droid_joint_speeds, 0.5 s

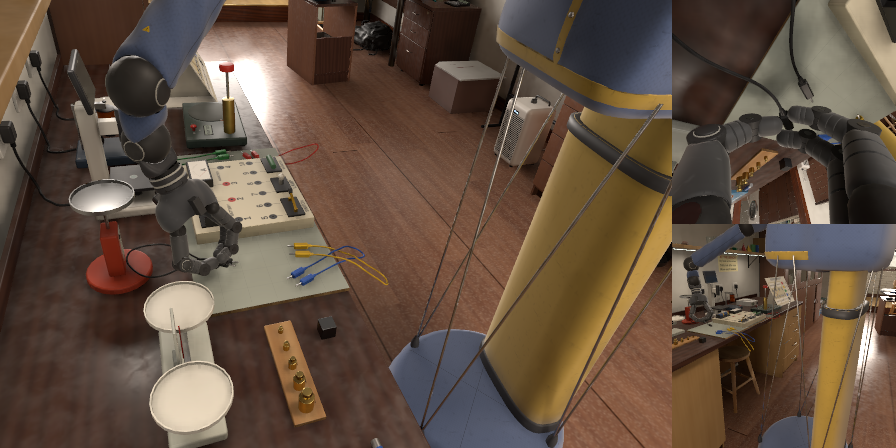R joints 81 11 -122 69 -58 27 -68, 732 12 809, -39 16 -91, -73 -65 20, 0, tips 0 -13 159, 15 14 161, -15 2 156. Torso joints 891. Base. Camera 733 730 1431, -24 -77 -59, -97 23 9

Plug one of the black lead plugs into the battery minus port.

[0.03, 0.02, 0.01, 0.05, -0.02, 0.00, 0.01, 1.00, 0.000, 0.000, 0.000, 0.000, 0.000, 0.000, 0.000, 0.000, 0.000, 0.001, 0.000, 0.000, 0.000]
